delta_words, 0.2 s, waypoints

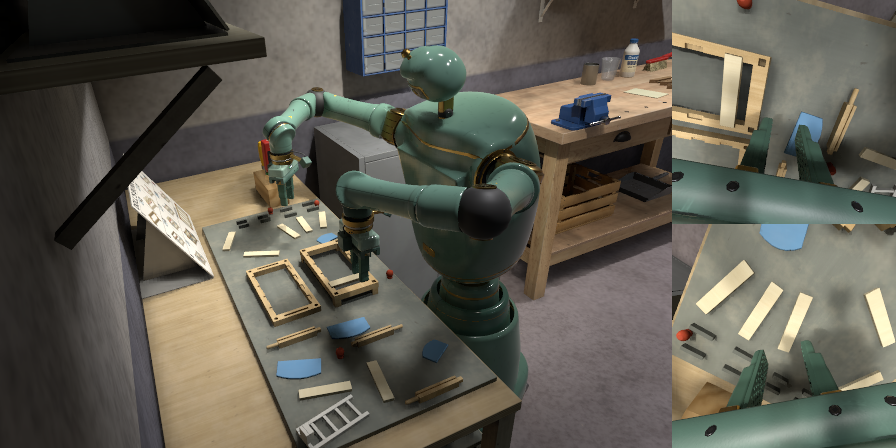R -190 640 1334, 0 100 1, -32 1 -95, 38. L 13 643 926, -1 100 1, 41 1 -91, 27. Base. Camera 763, -3 48 87, 100 7 0

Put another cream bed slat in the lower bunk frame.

R left 3 down 33 near 7 cw 19 L right 21 up 26 near 49 tipaway 0 B500500500
